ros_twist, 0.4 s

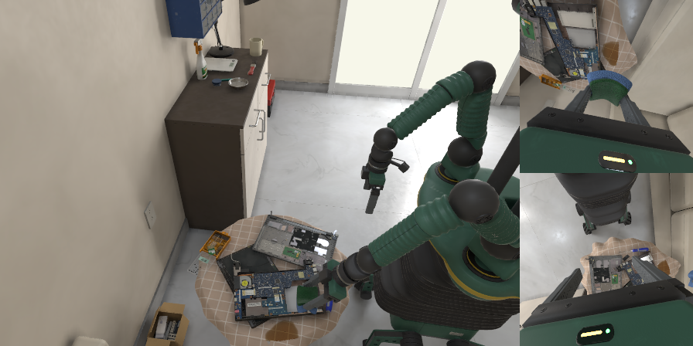R 380 -39 845, 0 0 -100, 0 100 0, 110. L 563 304 720, 57 4 -82, -7 100 0, 63. Base. Camera 618 888 1742, 13 -74 -66, -99 -17 0

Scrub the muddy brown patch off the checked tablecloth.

right_twist: {linear: {x: 0.000, y: 0.000, z: 0.000}, angular: {x: 0.00, y: 0.00, z: 0.00}}
right_gripper: {position: 0.110}
left_twist: {linear: {x: -0.001, y: -0.001, z: -0.003}, angular: {x: 0.00, y: 0.00, z: 0.00}}
left_gripper: {position: 0.062}
cmd_vel: {linear: {x: 0.000, y: 0.000}, angular: {z: 0.000}}
